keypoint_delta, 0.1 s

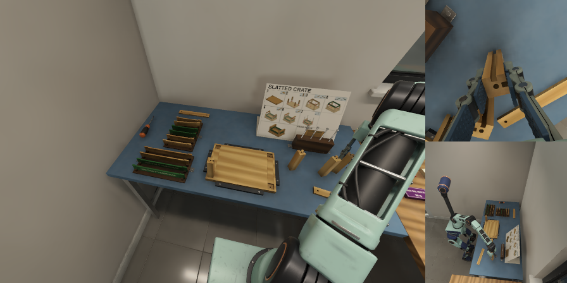R 615 594 436, 0 100 0, 72 0 -69, 27. Base. Head 12 48. Camera 695, 0 74 67, 100 0 0

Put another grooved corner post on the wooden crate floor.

R500485500519501481481501519 B500500500
